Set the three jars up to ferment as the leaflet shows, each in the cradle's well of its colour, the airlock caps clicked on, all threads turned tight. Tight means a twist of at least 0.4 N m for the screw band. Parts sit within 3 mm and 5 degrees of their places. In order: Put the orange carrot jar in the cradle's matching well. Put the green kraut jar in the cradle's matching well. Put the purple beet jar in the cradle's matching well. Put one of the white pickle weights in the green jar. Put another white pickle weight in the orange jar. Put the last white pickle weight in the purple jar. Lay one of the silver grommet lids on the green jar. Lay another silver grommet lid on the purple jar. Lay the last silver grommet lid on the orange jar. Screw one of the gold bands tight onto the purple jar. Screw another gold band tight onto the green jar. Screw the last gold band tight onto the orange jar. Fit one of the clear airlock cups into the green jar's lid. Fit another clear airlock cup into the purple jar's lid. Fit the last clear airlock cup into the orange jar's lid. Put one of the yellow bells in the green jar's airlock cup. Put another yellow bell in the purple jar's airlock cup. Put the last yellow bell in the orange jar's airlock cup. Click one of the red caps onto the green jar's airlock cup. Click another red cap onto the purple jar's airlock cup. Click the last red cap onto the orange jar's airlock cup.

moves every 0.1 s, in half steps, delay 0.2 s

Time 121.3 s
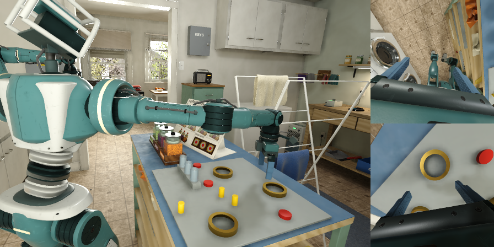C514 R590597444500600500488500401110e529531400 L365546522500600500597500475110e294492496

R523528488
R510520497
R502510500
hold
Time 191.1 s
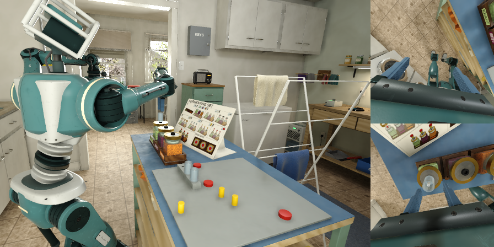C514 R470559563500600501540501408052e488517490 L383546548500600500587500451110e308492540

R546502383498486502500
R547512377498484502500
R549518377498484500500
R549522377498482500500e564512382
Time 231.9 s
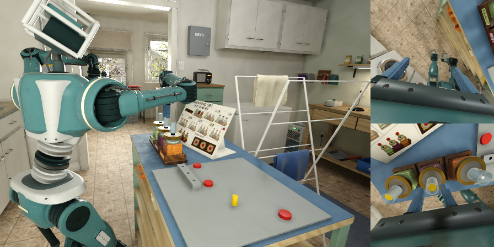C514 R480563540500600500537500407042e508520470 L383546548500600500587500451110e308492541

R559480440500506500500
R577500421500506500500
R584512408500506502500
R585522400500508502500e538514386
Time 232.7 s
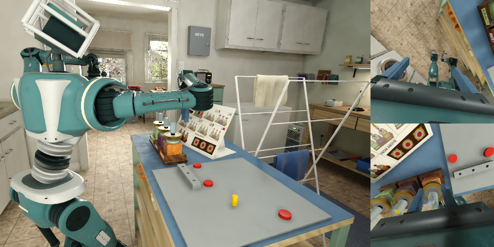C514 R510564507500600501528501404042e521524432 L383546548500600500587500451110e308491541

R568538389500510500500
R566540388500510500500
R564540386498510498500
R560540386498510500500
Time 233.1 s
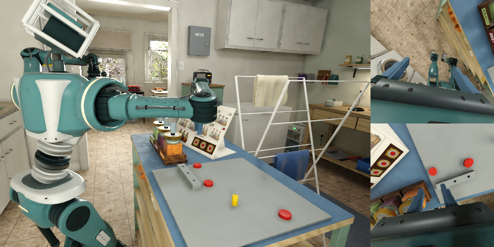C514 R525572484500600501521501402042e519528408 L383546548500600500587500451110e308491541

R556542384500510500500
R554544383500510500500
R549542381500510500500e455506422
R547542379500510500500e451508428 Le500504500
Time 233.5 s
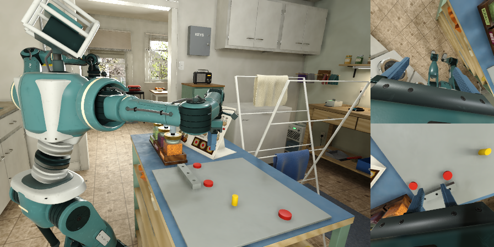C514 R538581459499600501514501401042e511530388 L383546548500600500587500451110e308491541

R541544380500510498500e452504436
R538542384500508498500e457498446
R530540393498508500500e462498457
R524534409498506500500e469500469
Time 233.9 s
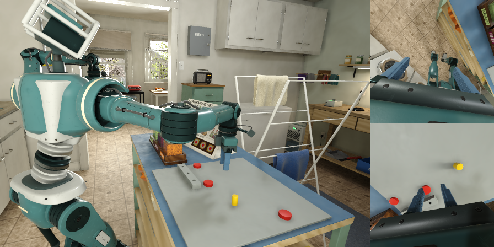C514 R546589437500600501507501400042e503530377 L383546548500600500587500451110e308492541

R516530428e478500476
R510528455500502498500e487500485
R504524478e495498494
R501516492500502500500e500500498
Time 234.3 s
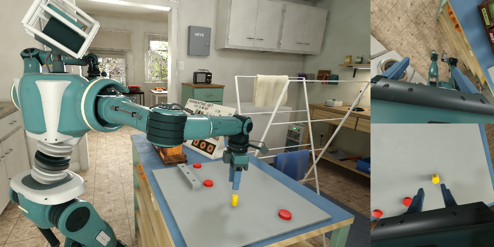C514 R551597419500600501504501400042e495530369 L383546548500600500587500451110e308492541

Re502500500
hold
hold
hold
R502512500
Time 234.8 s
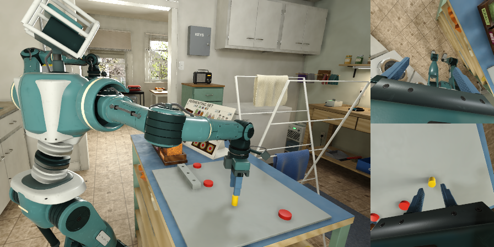C514 R551599418500600501503501400042e495530369 L383546548500600500587500451110e308492541

R504524500
R504528500
R504522500
R502518500
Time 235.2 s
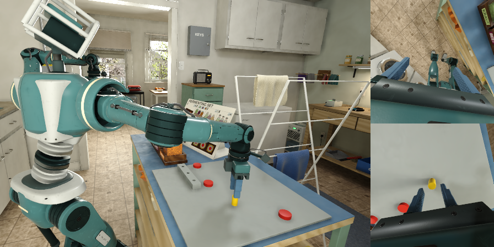C514 R552602418500600501503501400042e495530369 L383546548500600500587500451110e308492541

R502514502
hold
R500502500
hold
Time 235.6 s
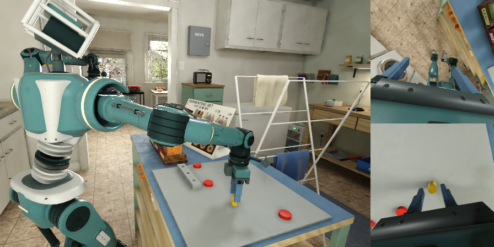C514 R552606418500600501503501400042e497530371 L383546548500600500587500451110e308492541

hold
R500500500500500500460
R500500500500500500460
R500500500500500500460
hold
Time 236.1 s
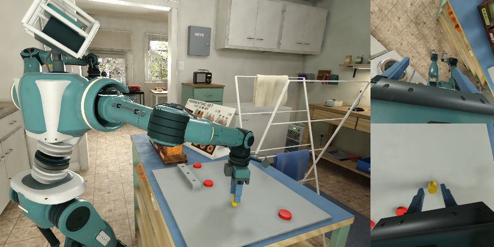C514 R552606418500600501503501400036e497530370 L383546548500600500587500451110e308492541

hold
hold
R500496500
R498478502
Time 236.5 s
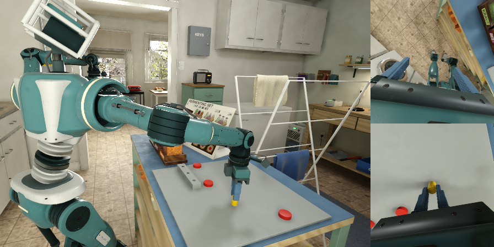C514 R552606418500600501503501400020e497530370 L383546548500600500587500451110e308492541

R495456509500498500500e491502493
R486438523500496500500e495504494
R474428543500494500500e502502500
R462426564500494500500e509500507
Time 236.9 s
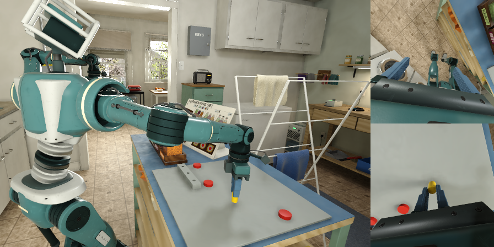C514 R552600419500600501504501400020e495530369 L383546548500600500587500451110e308492541

R451428579500492502500e520502516
R446434589500490502500
R442442596500488502500
R441446598500488500500
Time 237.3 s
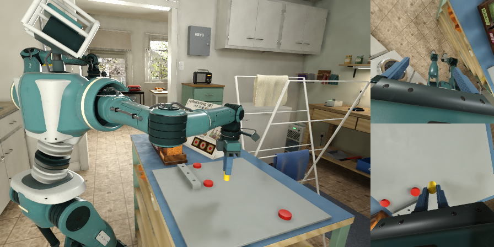C514 R543584433500600500509500400020e498530372 L383546548500600500587500451110e308492541

R439450600500488500500
R439452600500490502500
R439456602500490502500
R439458602500488502500
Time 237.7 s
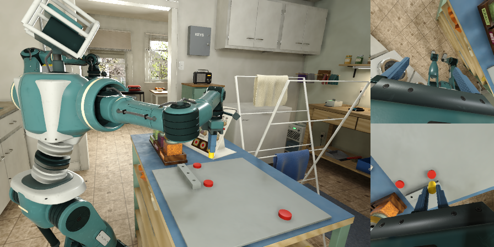C514 R530573454501600500518500402020e508530384 L383546548500600500587500451110e308492541

R437460602500488500500
R437460602500488500500e538486603
R437462602500488500500e532480606
R439462602500490500500e522474612
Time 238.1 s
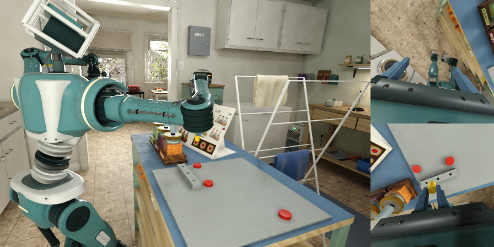C514 R516564475500600500526500403020e518528404 L383546548500600500587500451110e308492541

R439466602500490500500
R442468596502492500500
R446472585502492502500
R456480570502494502500e491480577
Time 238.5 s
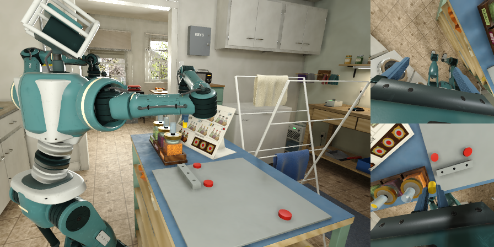C514 R504557494500600499532499405020e521524423 L383546548500600500587500451110e308492541

R467488555502496500500e489470553
R479500534e491478533
R490510517500498500500e497494512
R497512506
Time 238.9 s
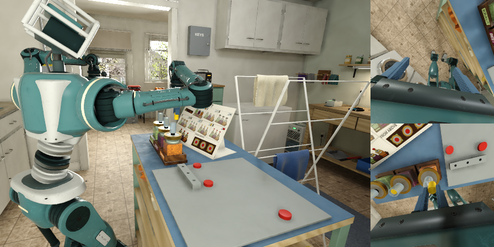C514 R494553509500600500537500407020e519519440 L383546548500600500587500451110e308492541

hold
hold
hold
hold
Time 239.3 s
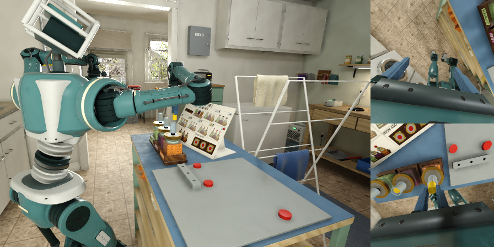C514 R493554512500600500537500407020e519518442 L383546548500600500587500451110e308492541

R496512496
R489524495
R490532497
R496534498
R500532500
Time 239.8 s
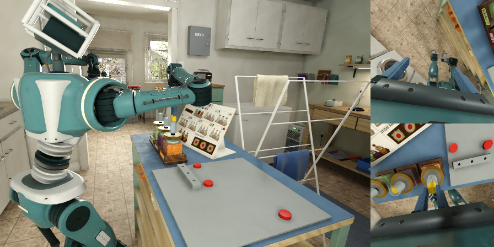C514 R492557511500600500538500407020e519519442 L383546548500600500587500451110e308492541

R500528500
R500522500
R500516500
hold
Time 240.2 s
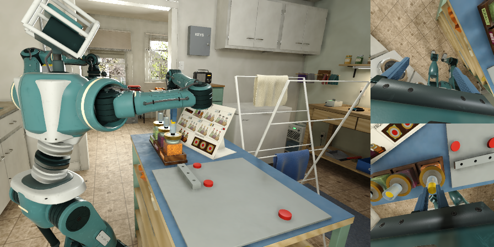C514 R491563511500600500537500407020e519522441 L383546548500600500587500451110e308492541

hold
hold
R500500500500500500538
R500498500
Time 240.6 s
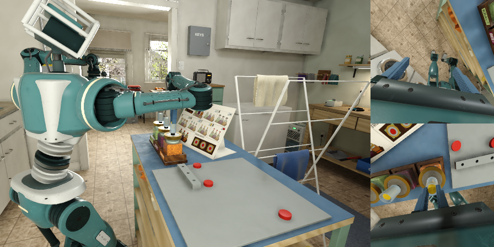C514 R491565511500600500537500407020e520522441 L383546548500600500587500451110e308492541

hold
hold
hold
hold
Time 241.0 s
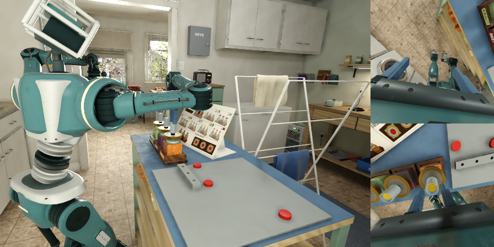C514 R491565511500600500537500407044e520522441 L383546548500600500587500451110e308492541

hold
hold
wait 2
R506488497
R516470495
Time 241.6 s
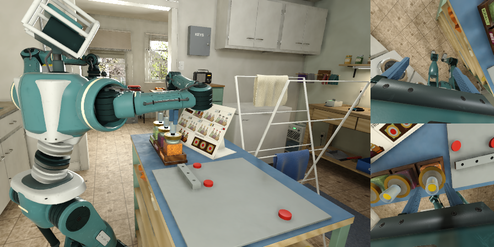C514 R491565511500600500537500407058e520522441 L383546548500600500587500451110e308492541

R537468485
R564486472
R583516458
R586550448
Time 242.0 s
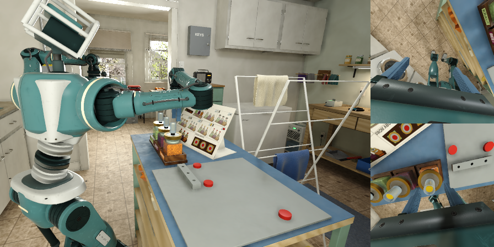C514 R497560509500600500537500407058e520521439 L383546548500600500587500451110e308492541

R579580445
R567598446
R554606451
R540610458500500498500e496522454
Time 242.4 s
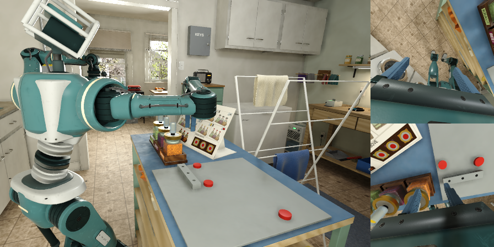C514 R514572498499600500537500407058e521526425 L383546548500600500587500451110e308492541

R529604469e495518470
R518590478e499512484
R511572487e497514494
R506552495e500510500
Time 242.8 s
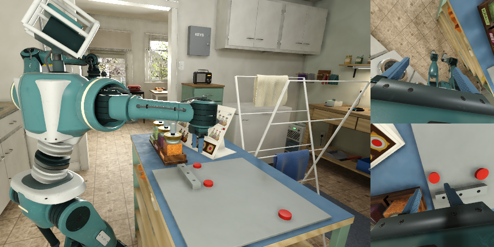C514 R522595491500600500538500407058e520532415 L383546548500600500587500451110e308492541

R500532498e500504502
Re500502500
hold
R500500500
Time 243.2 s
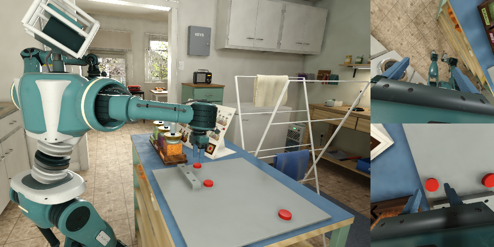C514 R523604489500600500538500407058e520534415 L383546548500600500587500451110e308492541

hold
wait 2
R500514500
R498528500
R498532500
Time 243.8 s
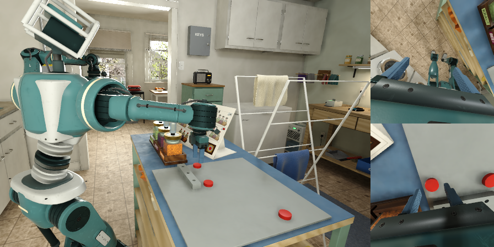C514 R523605489500600500538500407058e520534415 L383546548500600500587500451110e308492541

R500528500
R500522500
R500516500
R500508502
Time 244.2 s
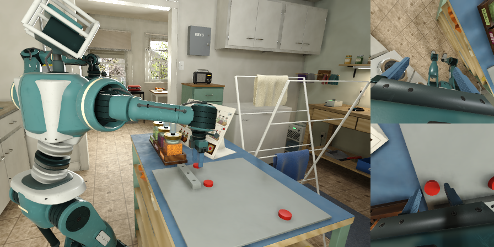C514 R522610490500600500538500407058e520535416 L383546548500600500587500451110e308492541

hold
hold
hold
R500500498500500498460
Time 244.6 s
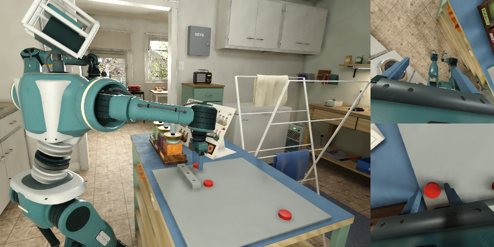C514 R522612490499600500538500407058e520536416 L383546548500600500587500451110e308492541

R500500500500500498460
R500500500500500500460
R500500500500500500460
R500500500500500500460
hold
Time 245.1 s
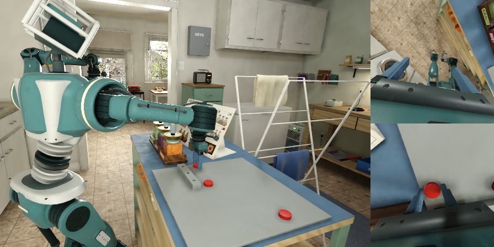C514 R522612490500600500538500407039e520536416 L383546548500600500587500451110e308492541

R500488502
R498466504
R495444512502500498500
R492426525502500496500
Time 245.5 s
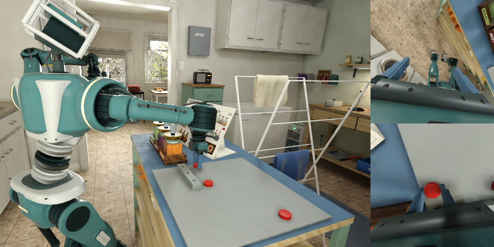C514 R522612490500600500538500407039e520536416 L383546548500600500587500451110e308492541

R488414541503500492500
R479406560503500490500
R474406571503500490500
R469408579505500488500
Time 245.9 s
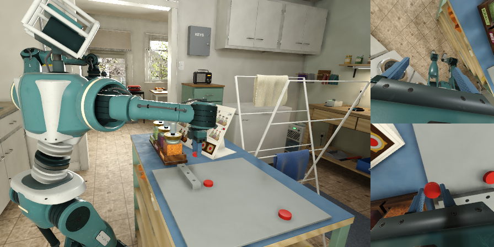C514 R521597495504600502538501407039e521533418 L383546548500600500587500451110e308492541

R463414582505500488500e497466579
R460418586505500486500
R456422588507500485500
R450428589507500485500
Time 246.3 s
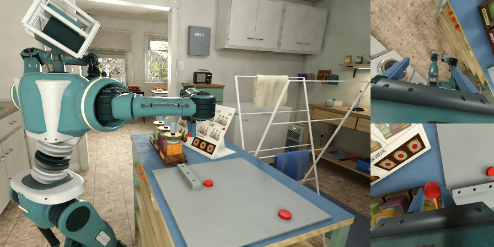C514 R513575513514599506538500407039e520525438 L383546548500600500587500451110e308492541

R446432589507500485500
R442438592507500485500
R436444592507500485500
R430450591507500485500
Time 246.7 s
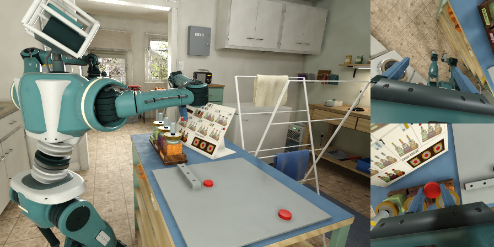C514 R502560532524596510537500407039e514518458 L383546548500600500587500451110e308492541

R426460591507500485500
R422470589505500486500
R419484586505500488500
R419500580507498487500
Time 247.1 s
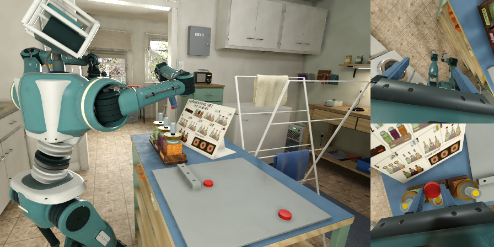C514 R487550551534593514537500407039e499512479 L383546548500600500587500451110e308492541

R430522565505498489500
R446540547503500492500
R468548527503500494500
R487542511
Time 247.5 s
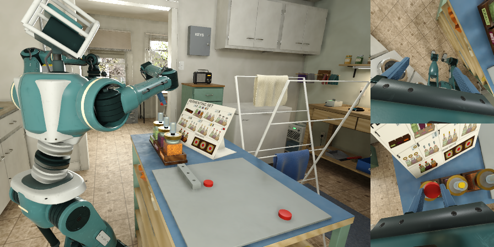C514 R472551565541590516537500407039e486511490 L383546548500600500587500451110e308492541

R496530502
R500514500
hold
hold
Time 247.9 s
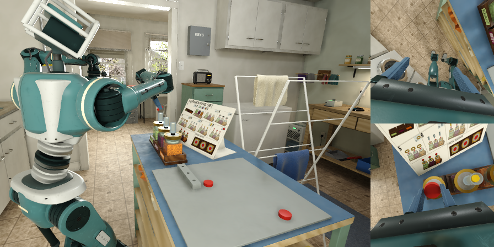C514 R467559568544588518537500407039e482515493 L383546548500600500587500451110e308492541

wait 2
R494510499
R490520499
R492522499
R498516500
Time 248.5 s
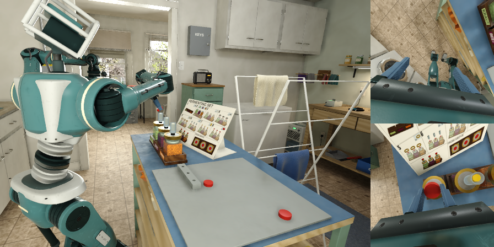C514 R467560568543588518537500407039e482516493 L383546548500600500587500451110e308492541

R506510501
R510504503
R510502503497500508500
R508502503493500517500
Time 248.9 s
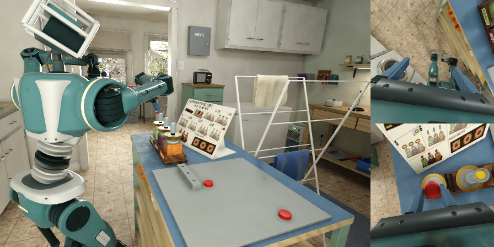C514 R467564568543588518537500407039e482517493 L383546548500600500587500451110e308492541

R506504503490500527500
R504506502489500533500
R502506502487500535500
R500506500487500535500
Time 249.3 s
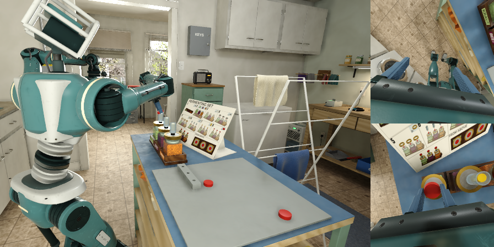C514 R468565569530595512537500407039e483519493 L383546548500600500587500451110e308492541

R498506500487500533500
R500506500489500529500
R498506500494500519500
R498506498
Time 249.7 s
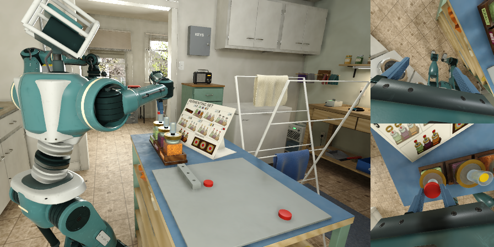C514 R468566569506600502537500407039e481522495 L383546548500600500587500451110e308492541

R498504498
R500502500
hold
hold
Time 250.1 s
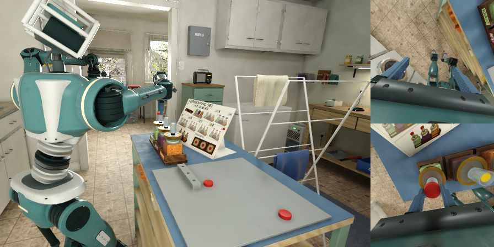C514 R468567569500600501537501407039e481522495 L383546548500600500587500451110e308492541

R500508500
R500516500
R502522502
R502528502
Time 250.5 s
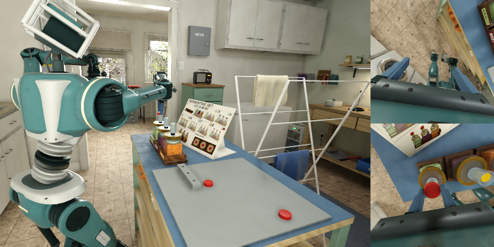C514 R468567569500600501537501407039e481523495 L383546548500600500587500451110e308492541

hold
hold
R500514500498500500519
R500504500
R500494502
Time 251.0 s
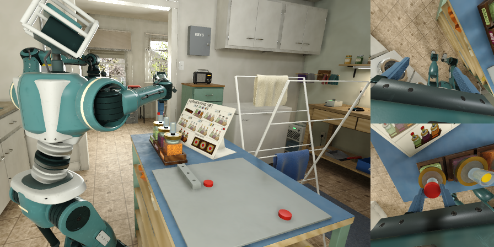C514 R468567569500600501537501407039e481523495 L383546547500600500587500451110e308492541

R500484500
R500472498
R506460495
R520456480
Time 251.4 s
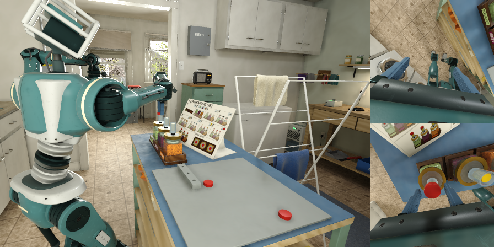C514 R468567569500600500537500407058e481522495 L383546548500600500587500451110e308492541

R539462462
R557478439
R569494421498498502500
R576506409
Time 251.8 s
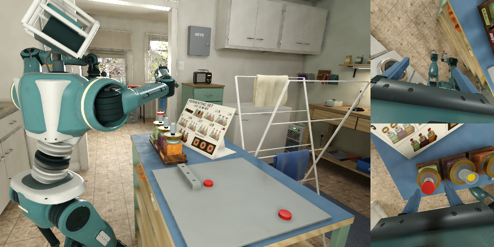C514 R472558565501600501537500407058e486519491 L383546548500600500587500451110e308492541

R575514403
R573522399
R571526397
R567528395
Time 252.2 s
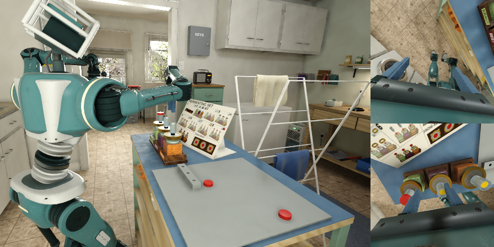C514 R490559544500600501538500407058e509522469 L383546548500600500587500451110e308492541

R565530394
R562532392
R558536390
R554538391
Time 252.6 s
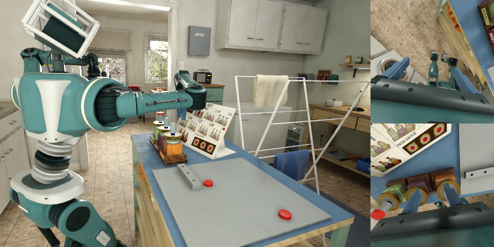C514 R504565522500600501538501407058e519527446 L383546548500600500587500451110e308492541

R552538391
R548540389
R546542389
R542544388
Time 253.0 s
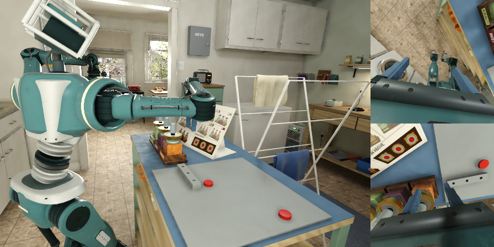C514 R516573499500600501538500407058e521530421 L383546548500600500587500451110e308492541

R540546388500502500500
R536550388
R532554391
R527558397
